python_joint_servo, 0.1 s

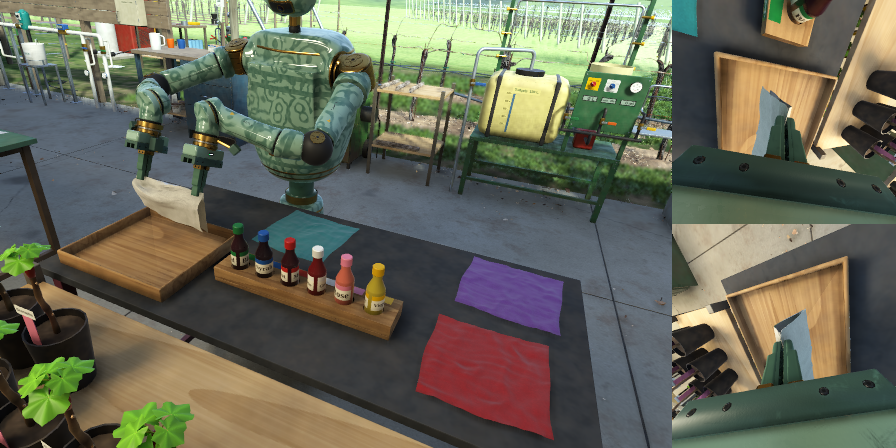R joints 72 35 -74 98 83 -96 -9, 551 -149 192, 38 7 -92, -91 -14 -39, 2. L joints 63 14 -66 94 80 -124 26, 523 51 191, 38 6 -92, 91 13 39, 2. Torso joints 390. Base. Camera 1174 912 666, -74 -47 -48, -56 83 5
right.servo_j([1.252, 0.608, -1.298, 1.708, 1.452, -1.671, -0.157])
right.gripper.move(0.002)
left.servo_j([1.103, 0.249, -1.146, 1.646, 1.404, -2.165, 0.446])
left.gripper.move(0.002)
torso.move(0.390)
base.move(0.000, 0.000, 0.000)

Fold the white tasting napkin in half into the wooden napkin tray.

right.servo_j([1.232, 0.557, -1.271, 1.581, 1.301, -1.539, -0.282])
right.gripper.move(0.000)
left.servo_j([1.115, 0.215, -1.153, 1.527, 1.207, -2.011, 0.311])
left.gripper.move(0.000)
